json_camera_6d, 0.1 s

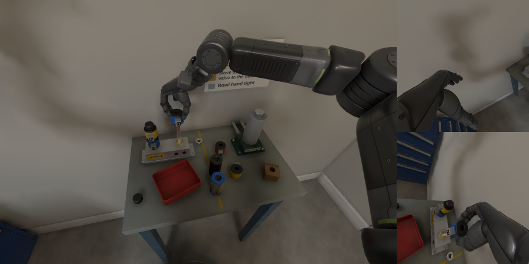R -68 -59 505, -3 71 70, -89 -34 31, 32, tips 15 22 124, 23 68 125, 7 69 125, -10 43 56, -22 42 51. L -451 -94 247, -3 71 70, 21 69 -69, 96, tips 15 12 123, 21 -106 124, 4 -106 125, -13 -107 122, -28 -104 102. Base. Head -12 38. Camera 1306, 3 -71 -70
{"right": {"position": [-0.068, -0.059, 0.505], "rotation": [-0.455, 0.615, -0.644, -0.890, -0.336, 0.308], "gripper": 0.032, "thumb": [0.015, 0.022, 0.124], "index": [0.023, 0.068, 0.125], "middle": [0.007, 0.069, 0.125], "ring": [-0.010, 0.043, 0.056], "little": [-0.022, 0.042, 0.051]}, "left": {"position": [-0.451, -0.094, 0.247], "rotation": [0.976, -0.132, 0.171, 0.215, 0.688, -0.693], "gripper": 0.096, "thumb": [0.015, 0.012, 0.123], "index": [0.021, -0.106, 0.124], "middle": [0.004, -0.106, 0.125], "ring": [-0.013, -0.107, 0.122], "little": [-0.028, -0.104, 0.102]}, "base": [0.000, 0.000, 0.000], "head": [-0.217, 0.664]}

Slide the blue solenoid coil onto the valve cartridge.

{"right": {"position": [-0.068, -0.054, 0.509], "rotation": [-0.455, 0.615, -0.644, -0.890, -0.334, 0.310], "gripper": 0.017, "thumb": [0.016, 0.043, 0.118], "index": [0.022, 0.058, 0.122], "middle": [0.006, 0.059, 0.121], "ring": [-0.010, 0.044, 0.056], "little": [-0.022, 0.042, 0.051]}, "left": {"position": [-0.451, -0.094, 0.247], "rotation": [0.976, -0.133, 0.171, 0.214, 0.688, -0.693], "gripper": 0.096, "thumb": [0.015, 0.012, 0.123], "index": [0.021, -0.106, 0.124], "middle": [0.004, -0.106, 0.125], "ring": [-0.013, -0.107, 0.122], "little": [-0.028, -0.104, 0.102]}, "base": [0.000, 0.000, 0.000], "head": [-0.217, 0.663]}
